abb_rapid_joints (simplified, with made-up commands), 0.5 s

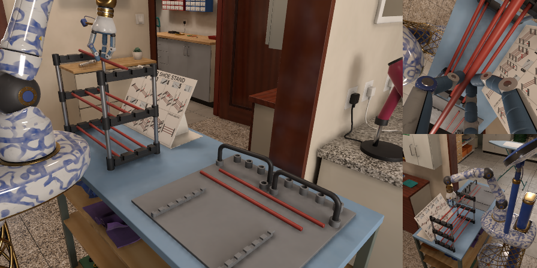R joints -18 20 19 84 0 83 37, 418 258 1158, -16 4 -99, 99 -1 -16, 6, tips 0 -17 146, 8 5 143, -4 5 145. Torso joints 580. Base. Camera -97 -881 1366, 61 68 -40, 75 -66 2
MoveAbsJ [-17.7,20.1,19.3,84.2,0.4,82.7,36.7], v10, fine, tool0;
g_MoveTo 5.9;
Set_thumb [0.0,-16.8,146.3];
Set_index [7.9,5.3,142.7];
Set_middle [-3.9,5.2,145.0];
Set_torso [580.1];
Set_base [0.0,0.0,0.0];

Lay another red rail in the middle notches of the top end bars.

MoveAbsJ [-17.4,19.9,19.0,86.3,0.1,81.1,36.3], v30, fine, tool0;
g_MoveTo 0.0;
Set_thumb [1.0,-0.6,138.2];
Set_index [-2.0,-2.3,135.8];
Set_middle [5.2,-9.5,136.0];
